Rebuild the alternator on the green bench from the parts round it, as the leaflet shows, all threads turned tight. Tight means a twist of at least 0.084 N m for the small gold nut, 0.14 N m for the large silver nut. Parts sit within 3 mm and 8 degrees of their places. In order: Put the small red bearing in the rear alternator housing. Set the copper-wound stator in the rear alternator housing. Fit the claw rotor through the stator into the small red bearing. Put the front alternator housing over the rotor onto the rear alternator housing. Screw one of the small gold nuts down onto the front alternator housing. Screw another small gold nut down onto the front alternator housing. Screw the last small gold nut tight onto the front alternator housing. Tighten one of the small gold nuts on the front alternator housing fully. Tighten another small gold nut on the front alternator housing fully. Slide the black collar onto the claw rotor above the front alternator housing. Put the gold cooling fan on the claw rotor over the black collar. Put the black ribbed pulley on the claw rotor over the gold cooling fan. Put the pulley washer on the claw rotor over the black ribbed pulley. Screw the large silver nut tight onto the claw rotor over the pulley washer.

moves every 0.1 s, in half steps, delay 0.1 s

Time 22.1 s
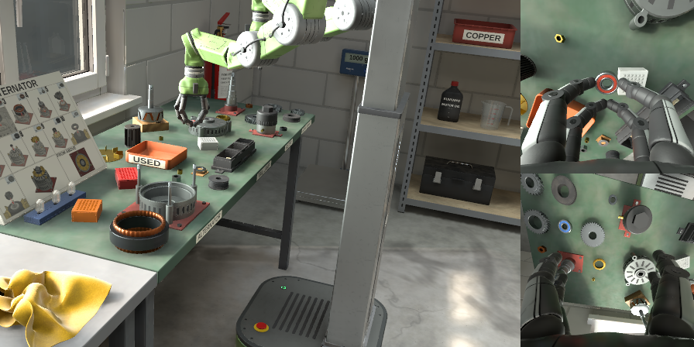C521 R504594770500600500491500400126t518426647i518574647m482574647r482426647e551552707 L455632692500600499597500525030t519522647i518476647m482494646r482506646e505561630

B466559499
B467557499
B469553499
B471549499
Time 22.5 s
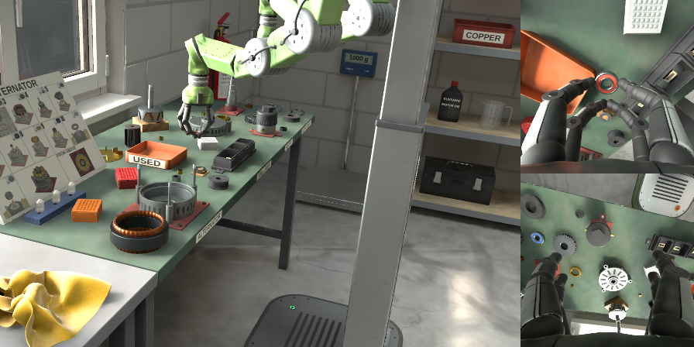C521 R511594741500600500491500400126t518426647i518574647m482574647r482426647e557552679 L461632663500600500597500524030t519522647i518476647m482494646r482506646e511561601

B473547498
B475543499
B478538499
B480533499
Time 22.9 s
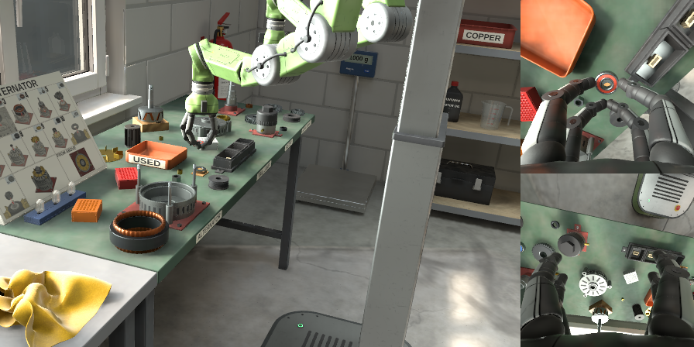C521 R516594718500600500491500400126t518426647i518574647m482574647r482426647e562552657 L466632641500600500597500524030t519522647i518476647m482494646r482506646e515561580

B483529499
B486524500
B490518500
B492513500
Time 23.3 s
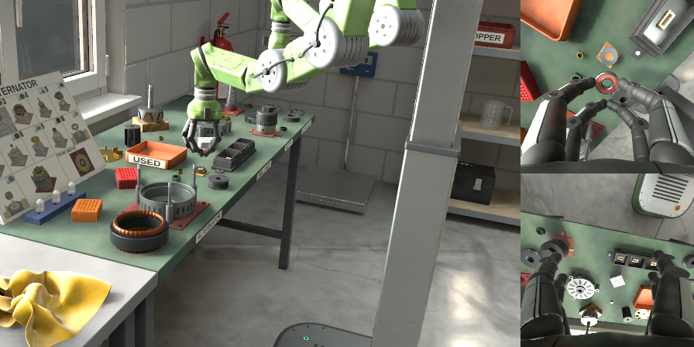C521 R519594705500600500490500400126t518426647i518574647m482574647r482426647e564552645 L469632627500600500597500524030t519522647i518476647m482494646r482506646e518561568

B496508499
hold
hold
hold
